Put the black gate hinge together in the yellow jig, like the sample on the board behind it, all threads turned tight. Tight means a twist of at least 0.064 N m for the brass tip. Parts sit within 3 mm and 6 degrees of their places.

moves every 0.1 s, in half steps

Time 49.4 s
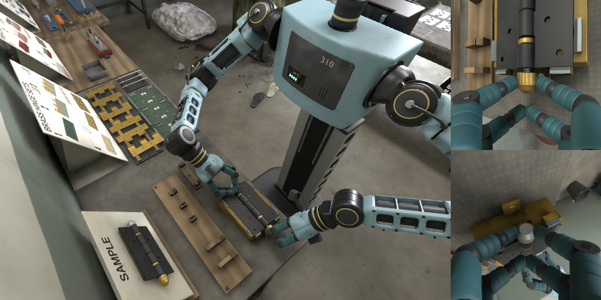C551 R507669347568568471569454555015t518485630i519515630m481505626r481495626e481633439 L537673312436577497565556552015t519517630i519485630m481494627r481506627e639598296

R503500503494500510500i498466479 L502498502513500487500t500501500i500499500m500499500r500501500
R506498507481500525500i498466479 L499498496533500456500t500503500i500497500m500497500r500503500
R508498508473500535500i498466479 L497498497549500436500t500503500m500497500r500503500
R510498508468500540500i498466479 L494496501561502425500
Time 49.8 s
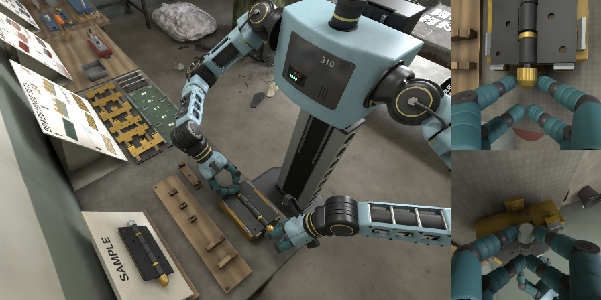C551 R508669347558573464575470559015t518485630i519515630m481505626r481495626e481633442 L538674311456589512574528561022t519520630i519482630m481491627r481509627e636601295

R510500510467500542500i498466479 L493494506566502419500m500495501r500505501
R510500510465500543500i498466479 L493494506568502419500i500498500m500492502r500508502
R510500510465500545500i498466479 L495496505567502417500m500492502r500508502
R510502510465500545500i498466479 L495498503565500417500t500501501m500493503r500507503
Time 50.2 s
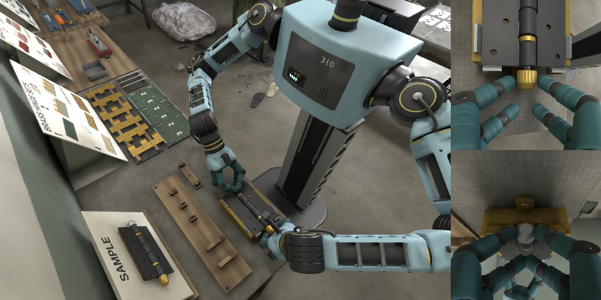C551 R509669348541577451578498562015t518485630i519515630m481505626r481495626e481634451 L538674311494589545575475561024t519520630i519480630m481485628r481515629e617613292

R510502510465500543500i498466479 L494500501563500418500t500497501i500503501m500499503r500500503
R510502508469498536500i498466479 L496500501553502428500m500501502r500499502
R508500506478498528500i498466479 L497500503539502446500t500495500i500504501m500503501r500497501
R505500503490500510500i498466479 L501498504512502479500t500497499i500504499m500504499r500496499
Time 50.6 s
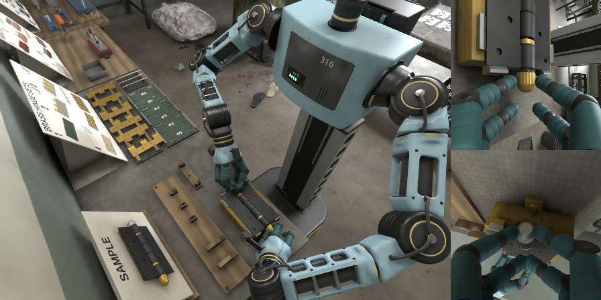C551 R509669349523574437575528560015t518485630i519515630m481505626r481495626e482634458 L537673312528562573554427542018t519517631i519483632m481484631r481516631e594620294

R502500500505500493500i498466479 L503500503488500511500t500491497i500513495m500513495r500487495
R498500498517500476500i498466479 L507500503463500543500t500487494i500522490m500520490r500480490
R495500495527500465500i498466479 L507498505447498565500t500489496i500519492m500514493r500485493
R493500495531500458500i498466479 L509498504440498577500i500517493m500508497r500492496
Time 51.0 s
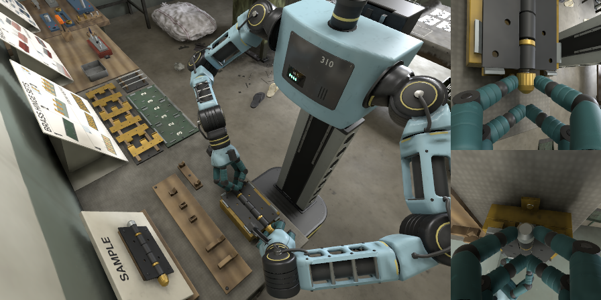C551 R509669348531575442577516561015t518485630i519515630m481505626r481495626e481634456 L537673312515578561566446553014t519515630i519485631m481494627r481506627e604618292

R492502494535500455500i498466479 L509500504437500582500t499490497i500515494m500506498r500494498
R492502494535500455500i498466479 L509500504435500583500t499491497
R493502495535500455500i498466479 L509502504435500583500i500514495m500505498r500495498
R493504495535500455500i498466479 L509504502436500580500t500491497i500513495m500504498r500496498
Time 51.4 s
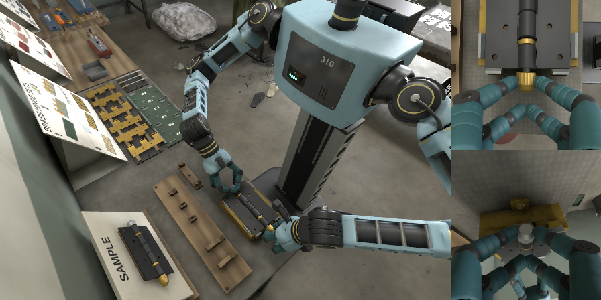C551 R508669347553575459577479561015t518485630i519515630m481505626r481495626e480633447 L537673312468592522577512563015t519516630i519485631m481494628r481506628e627608293

R493504495533500458500i498466479 L507504503438500578500t500492498i500511496m500503499r500497499
R495504495528500463500i498466479 L507502503448502569500t500493498m500502499
R495504497524500470500i498466479 L505502505460504556500r500498499
R498504498516500482500i498466479 L503502505475504534500t499493498i500510497m500501500
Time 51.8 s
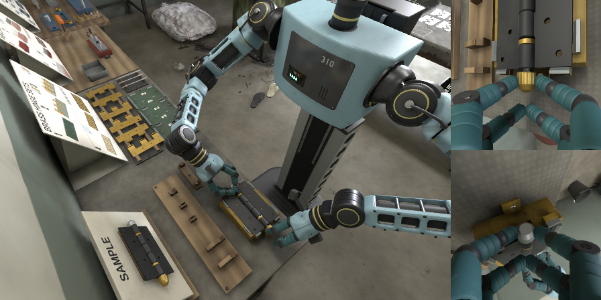C551 R507669347568568471570454555015t518485630i519515630m481505626r481495626e481633439 L537673312435576497564557552015t519516631i519485631m481493628r481506628e639598296

Ri498466479 L503502503488502517500i500509497r500499499
Rt501521490i498466479 Lm500501500
Ri498466479 Lt500495499i500509497m500501500r500499500
Ri498466479 Lt500496499i500508497m500499500r500500501
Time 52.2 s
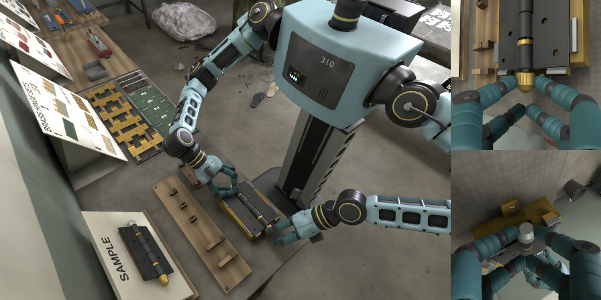C551 R507669346569567473569452554015t519485630i519515630m481505626r481495626e481633437 L538673312432573495562561549016t519516631i519484631m481493629r481507628e641598297

Ri498466479 Li500507498r500501501
R503500503497500503500i498466479 L500500500505500493500t500498499i500504499
R503500505492500510500i498466479 L500500498514498480500t500499500i500501500m500501500r500500499
R506498507484500520500i498466479 L497500497526498463500t500502500i500498500m500499500r500501499
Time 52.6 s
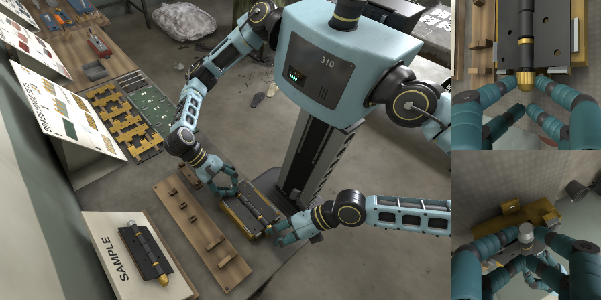C551 R507669347568568472569454555015t519485630i519515630m481505626r481495626e481633438 L538673312435575497564558551017t519516631i519483631m481492629r481508629e640598296

R508498506478500530500i498466479 L497502497542498443500t500504500i500496500m500496500r500504500
R508498508472500537500i498466479 L496500499554500430500t500505500i500495500m500491501r500509501
R510500510467500542500i498466479 L493494506564502422500t500505500i500497500m500490502r500510502e404562475
R510500510465500543500i498466479 L494492508568504419500t500502500m500491502r500509502
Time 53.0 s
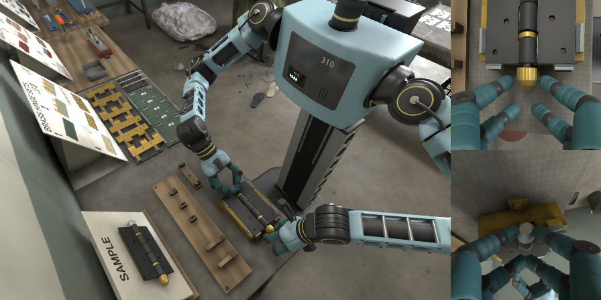C551 R508669347551576459577481561015t519485630i519515630m481505626r481495626e480633445 L538674311470592524577508564027t519522631i519479631m481484630r481516630e631605293

R510500510463500545500i498466479 L491492506569502417500
R510500510463500545500i498466479 L493494504569502415500r500504501
R510502510463500545500i498466479 L493496504568502413500m500498501
R510502510465500543500i498466479 L493498504565502417500t500495500i500506500m500504501r500496501
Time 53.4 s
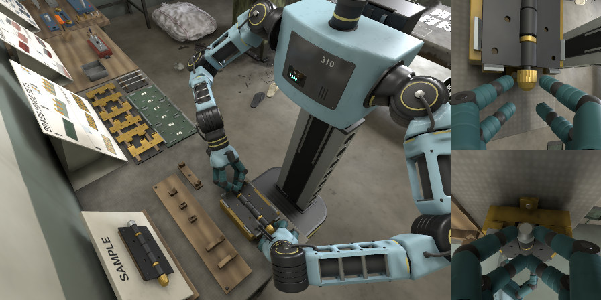C551 R509669348533576445578511562015t519485630i519515630m481505626r481495626e481633454 L538674312509582557569454556027t519522631i519478631m481480631r481520631e608616292

R510502508470500538500i498466479 L495498505554502430500r500496500
R508502506479500525500i498466479 L497498505536502453500t500495500m500505500r500495500e401512523
R505500503494500508500i498466479 L501498504509502486500i500504499m500504499r500496499
R500500500508500490500i498466479 L503498503484500518500t500491497i500515494m500515494r500486495
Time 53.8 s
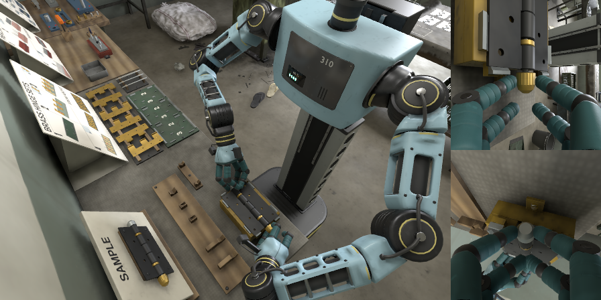C551 R510669349522573435575530559015t519485630i519515630m481505626r481495626e482634460 L537673312531560574551424541018t519517631i519483631m481485631r481515631e590619295

R495500497520500473500i498466479 L505496503458500551500t500485493i500525488m500523488r500477489
R493500495530500462500i498466479 L507496505445500572500i500522490m500518491r500482491
R492500494535500455500i498466479e491498451 L507496505437500582500t499488496i500520492m500509496r500490496
R492502494536500453500i499466479 L507496503435500585500t499490497i500518493m500507497r500492497
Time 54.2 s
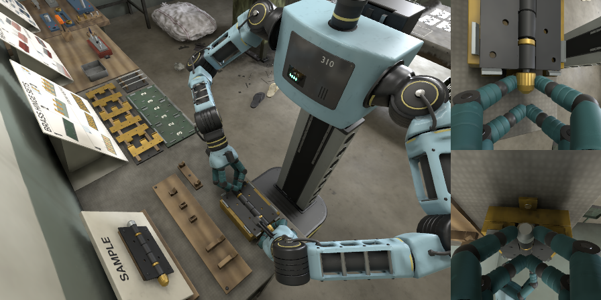C551 R509669348538577448578504562015t519484630i519515630m481505626r481495626e480633454 L538674312501587549573466559015t519515630i519484631m481494627r481506628e609614291

R492502494536500453500i499466479 L507496503434500587500t499491497r500493497
R490504494534500453500i499467479 L507498503434500587500i500516494m500506498r500494498
R491504496535500455500i499467479 L509500504435500585500t500492497i500514494m500505498r500496498
R493504495533500458500i499466479 L507500505440500579500t500492498i500513495m500504499r500497499
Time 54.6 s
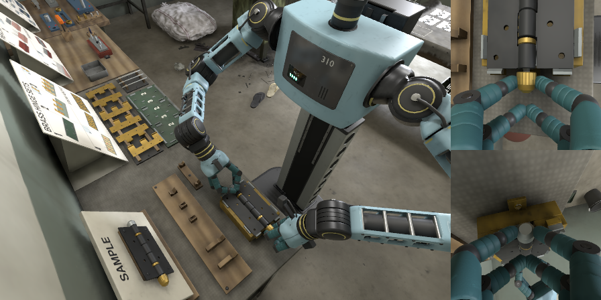C551 R508669347558573464575470560015t519484630i519515630m481505626r481495626e480633445 L537674312456589512574528561015t519516630i519485631m481494628r481506628e631603293

R495504497529500465500i499467479 L507498505450502567500t500493498i500512496m500503499r500498499
R496504499522500472500i499467479 L505498505463504552500t500495499i500509497m500502499r500498499
R500502502508500490500i499466479 L503498503486504520500t500498500i500503499m500501500r500499500
R503500503495500507500i499466479 L502498502509500488500t500501500i500499500m500499500r500501500
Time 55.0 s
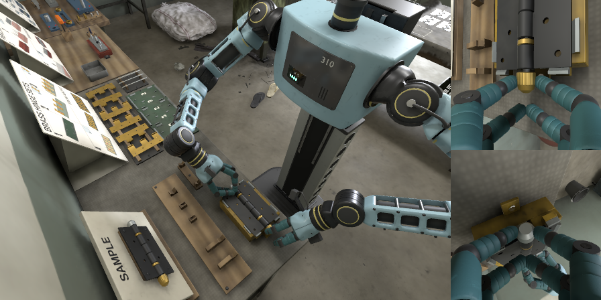C551 R507669347568568472569454556015t519484630i519515630m481505626r481495626e481633438 L537673312436577498565556552017t519517631i519484631m481493628r481507629e639598296

R506500507481500525500i499466479 L500498498533498458500t500503500i500497500m500497500r500503500
R508498508473500535500i499467479 L498498498549498437500t500504500i500496500m500495500r500505500
R508500508468500540500i499467479 L494498501561502425500t500503499r500504500
R510500510467500542500 L493496504566502419500m500493501r500507501
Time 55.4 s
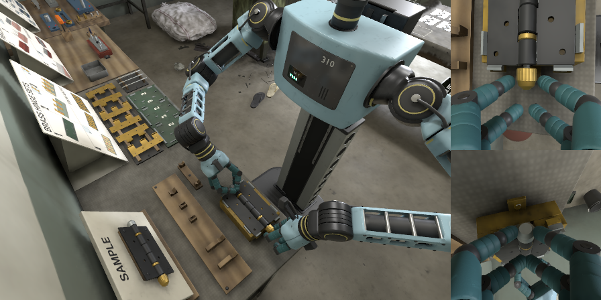C551 R508669347554575461576477561015t519484630i519515630m481505626r481495626e480633444 L538674311466592521576514563025t519521630i519480632m481489629r481512629e632603293

R510500510465500545500 L493494504569502417500t499500500m500492502r500508502
R510500510463500545500 L493494504569502415500t500500501m500492502r500508502
R510502510463500545500 L494496501568502413500t500500501i500499500
R510502510463500545500 L494500501566502413500t500498500i500505499m500501501r500498501
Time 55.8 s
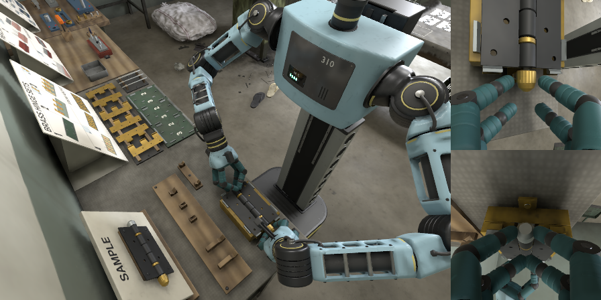C551 R509669348533576445578511562015t519484630i519515630m481505626r481495626e481633453 L538673312510581558569452555026t519521631i519479632m481481631r481519631e610614291

R510502508468500540500 L495500503556502424500t500495500i500506500m500503501
R510502506474500531500 L497500503544500441500m500504500
R505500505487500513500 L501500504519500473500t500499499i500502499m500502499r500498499
R500500502502500498500 L503500503493500506500t500494497i500512495m500511496r500489496
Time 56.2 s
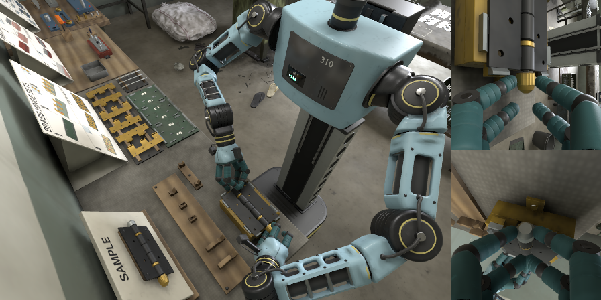C551 R510669349522573435575531559015t519484630i519515630m481505626r481495626e483634459 L537673312531559575551423540018t519517631i519483631m481485630r481515631e590620295

R498500498516500480500 L505500503466500539500t500488495i500521490m500519491r500481491
R495500495527500467500 L507498503449500563500t500484493i500526487m500523488r500477488
R492500494531500458500 L509496502438500578500m500516491
R490500494535500455500 L509496504435500585500m500514493r500485493
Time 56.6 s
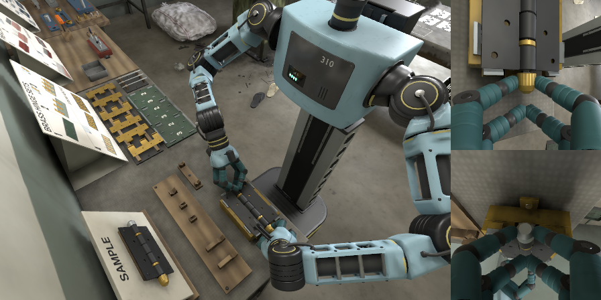C551 R509669348536576446578507562015t519484630i519515630m481505626r481495626e481633455 L537673312505585553571460558014t519515629i519485630m481495627r481505627e607615291

R490502494536500453500 L509498504433500585500t500485495r500486493
R490502494536500453500 L509500504433500585500t500486495i500524488
R491504496535500455500 L509500502435500585500
R493504495533500458500 L509502502437500582500t499487495i500522490m500512494r500488494
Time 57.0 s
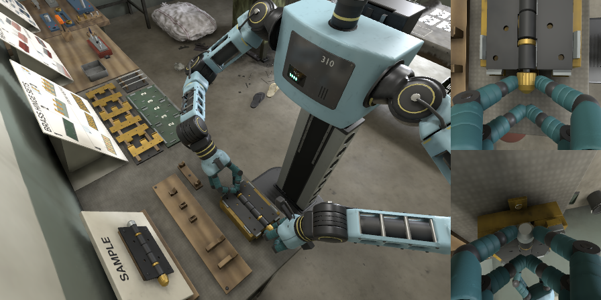C551 R508669347556574462575474560015t519484630i519515630m481505626r481495626e480632445 L537673312461591516576522562014t519516630i519485630m481494627r481505627e630605293

R493504495530500462500 L507500503445502572500i500521491m500511495r500489495
R495506497525500468500 L507500505454502560500t499488496i500520491m500510495r500490495
R496504499519500477500 L505500505470504542500
L505500503485502524500t500489496i500519491m500509495r500491495
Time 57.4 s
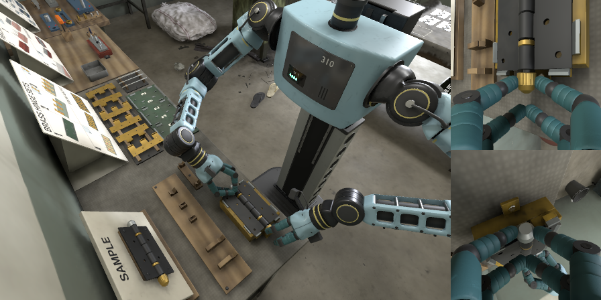C551 R507669347569567472569452555015t519484630i519515630m481505626r481495626e481632438 L537673312434575495563559550014t519516630i519485630m481494627r481506628e639598296

Li500518492m500508496r500492496
Lt500490497i500517494m500507497r500493497
Lt500491497i500516494m500506497
Lr500494497
R503502503498500502500 L502500500502500498500t500494498i500511496m500504498r500496498
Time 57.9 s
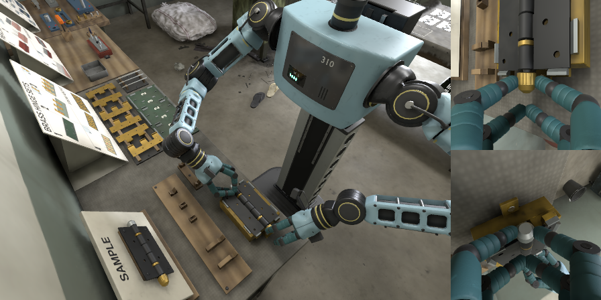C551 R507669346569567473568451554015t519484630i519515630m481505626r481495626e481632437 L537673312432573495561561550015t519516630i519485631m481494628r481506628e640598297

R503500503494500508500 L502500500511500485500t500498500i500503499m500501500r500499500
R505500505488500517500t499522489i500467480 L499500496523500468500t500501500i500499500m500499500r500501500
R506500507478500528500 L499500494539498448500t500503500i500497500m500497500r500503500
R508498508472500537500 L495500497552500433500t500504500i500496500m500496500r500504500
